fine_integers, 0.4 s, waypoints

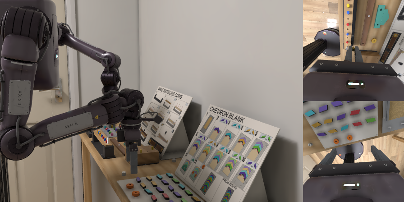R 360 -105 124, 0 0 -100, 0 -100 0, 110. L 330 390 139, 0 -1 -100, 99 16 0, 8. Base. Camera 229 -1284 531, 16 97 -17, 99 -17 -1
36033,-10464,12389,31402,-2,-42,11000,32996,38962,13943,20290,23893,-74,753,0,0,0

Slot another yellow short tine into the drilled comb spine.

36013,-10422,12408,31386,2,-15,11000,29260,45977,13370,20294,23921,-41,0,4,-2,-3
